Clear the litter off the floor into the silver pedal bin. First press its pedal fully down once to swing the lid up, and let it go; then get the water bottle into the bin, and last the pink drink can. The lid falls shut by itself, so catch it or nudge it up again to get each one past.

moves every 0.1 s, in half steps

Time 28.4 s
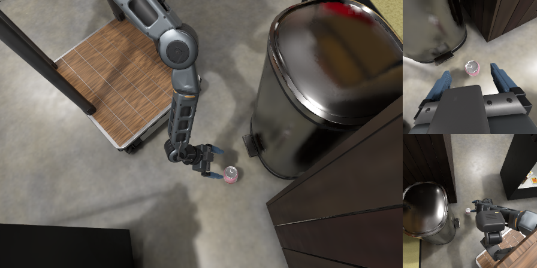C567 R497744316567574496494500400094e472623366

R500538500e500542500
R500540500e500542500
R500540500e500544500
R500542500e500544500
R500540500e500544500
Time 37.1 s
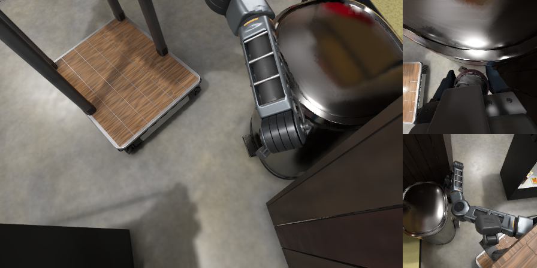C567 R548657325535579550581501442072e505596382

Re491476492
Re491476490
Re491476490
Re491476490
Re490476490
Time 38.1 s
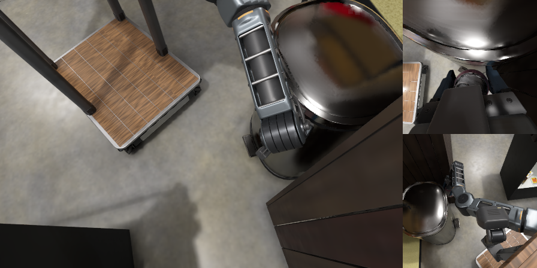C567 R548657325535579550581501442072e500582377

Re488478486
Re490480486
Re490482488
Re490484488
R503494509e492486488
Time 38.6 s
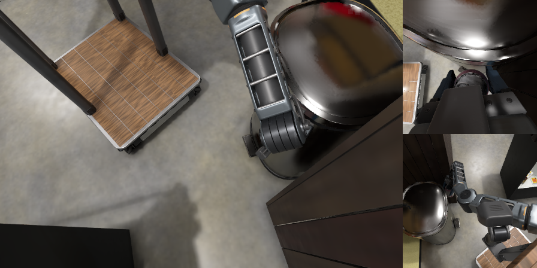C567 R548657325535579550581500442072e497577374

Re493490491
hold
R503492509e495492491
Re497492493
hold
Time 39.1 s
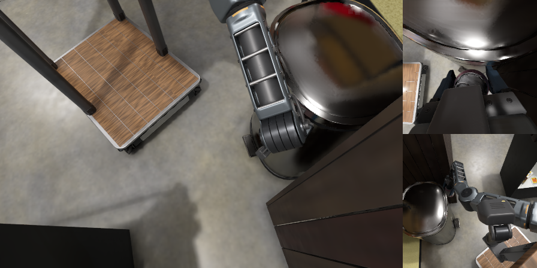C567 R548656325535579549581500442072e495575373

hold
hold
R503476507
R501458506
R499440508
R496432510e527464523
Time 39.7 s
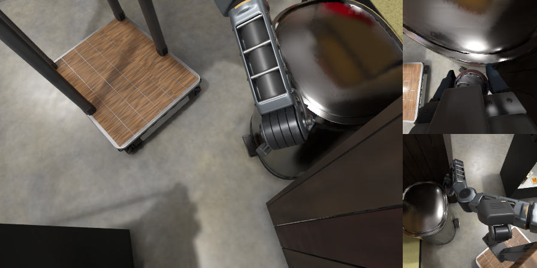C567 R548650325535579550581500442072e498572376

R500420510e531450522
R504414511
R509416510
R512424510e523444508
R514434511503496496500e518448503
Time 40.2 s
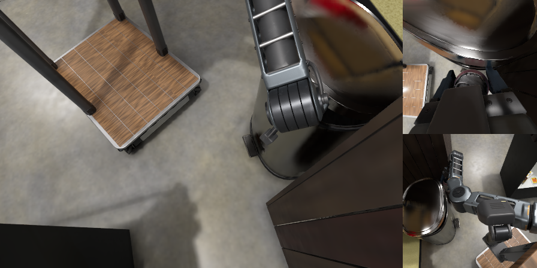C567 R548632325535579550581500442072e505559381

R514444511e512464500
R510468510502496498500e506482499
R507484509502496498500
hold
hold
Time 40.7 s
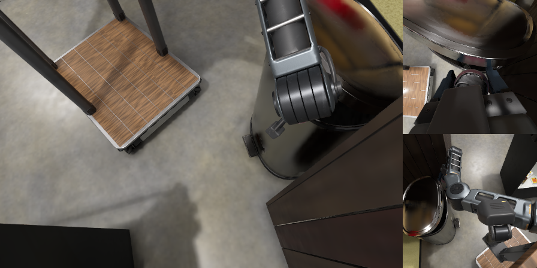C567 R550624326536578551581500442072e507554381

R508484512512500490500e501480482
R514476515523502482500e498466465
R515478517528502480500e493468456
R517484519528504480500e492476454
R517490519528504478500e488490461
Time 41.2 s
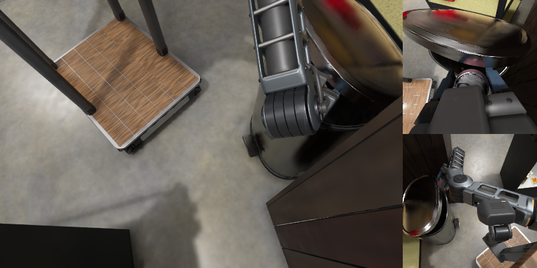C567 R552621328548562562579501439072e506548373

R515494519526504478500
R516502523528504478500
R518508527528502478500
R521520534526502478500
R529534546523498482500
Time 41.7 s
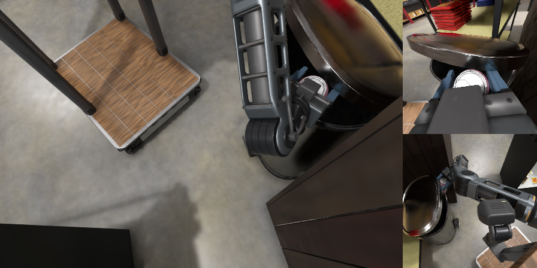C567 R555623332562534570575499434072e501553364

R532546552516494489500
R531556556511490496506
R503542519504498499500
hold
R488522500
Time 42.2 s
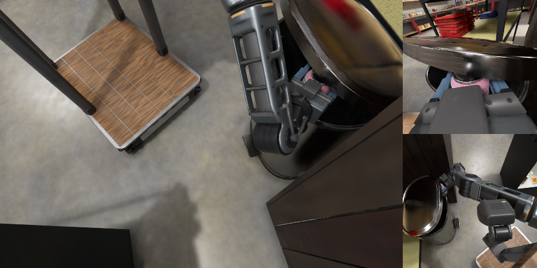C567 R562629340562523575577499436073e498561362

hold
hold
hold
R492504499500500502500
R498486502502502498500
R505468505509504493500
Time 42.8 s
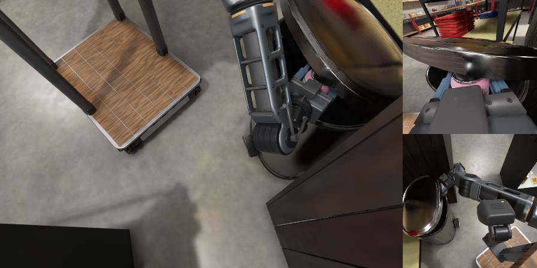C567 R561628340562523575577500436072e498560363

R514456511516506487500
R524462514519510483500
R529470519519514481500
R533476522515512484500
R533484522510508490500
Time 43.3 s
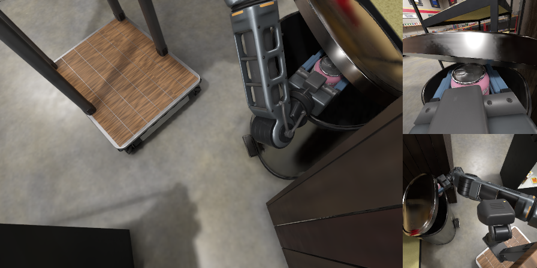C567 R568621343571501570570500429071e499559363

R522490516505504495500
hold
hold
hold
R500496502500500500523
hold
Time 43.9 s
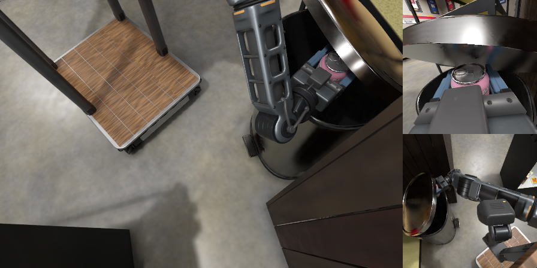C567 R570620345573498568568500427071e499559364

hold
hold
hold
hold
hold
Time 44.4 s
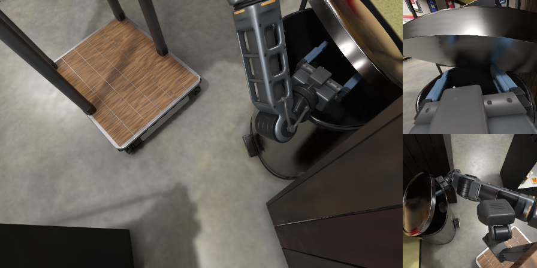C567 R571620345573498568568500427094e499559364

hold
R494500499498500498500
R491504494497500493500
R484510489489500494500
R478518486480500499500
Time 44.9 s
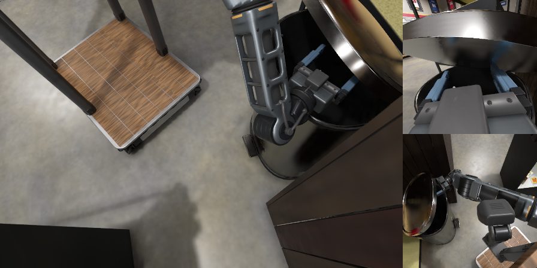C567 R569622344573498569568496427094e498561363

R476526486478500508500
R475530481484500524500
R473532477489502529500
R471536471492502525500e494510499
R465542466491502517500
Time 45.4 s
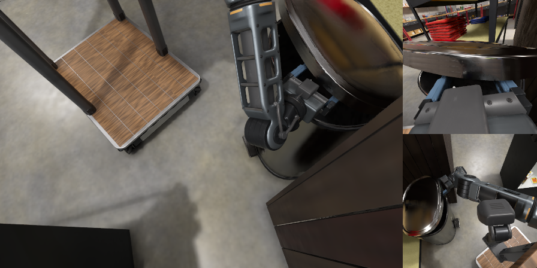C567 R562631339571521567569499428094e499560365

R464546461490502512500
R460542459490502510500
R453534457488500512500
R445522456485500514500
R441510455483500515500
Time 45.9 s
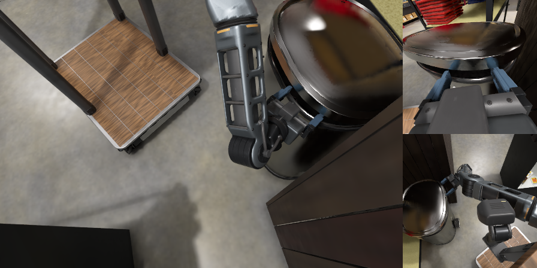C567 R551642328567536564569500427094e494565359

R440502457488500512500
R442498460493500505500
R444498462
R449498465
R454496470
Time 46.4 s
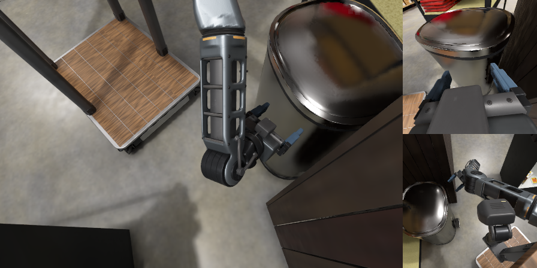C567 R536643317565544562569500427094e491564354

R460496473e481512481
R471496481
R485498491
hold
hold
hold
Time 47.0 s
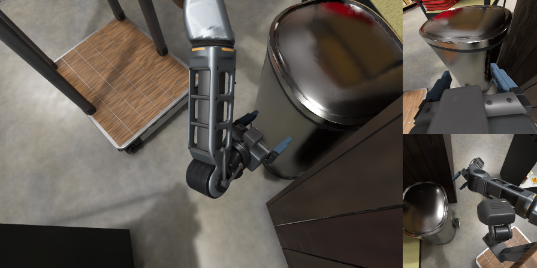C567 R530643313565544562569500427094e489565351

hold
hold
hold
hold
hold
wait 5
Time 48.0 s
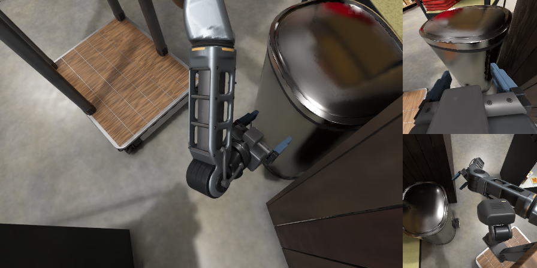C567 R530643313565544562569500427094e489565351

done
